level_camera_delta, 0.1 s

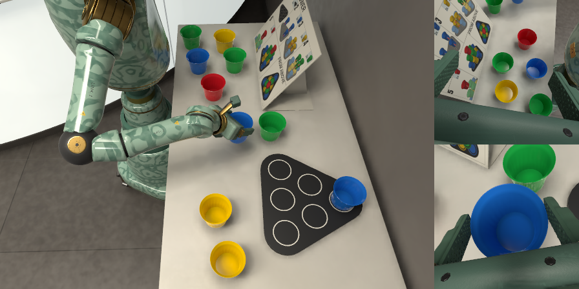R 62 770 594, 54 67 51, 68 1 -73, 87. L 36 455 1152, 11 65 -76, -99 11 -4, 110. Base. Camera 899, -1 83 55, 100 1 0

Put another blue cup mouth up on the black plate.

R544490462499519499495 B500500500
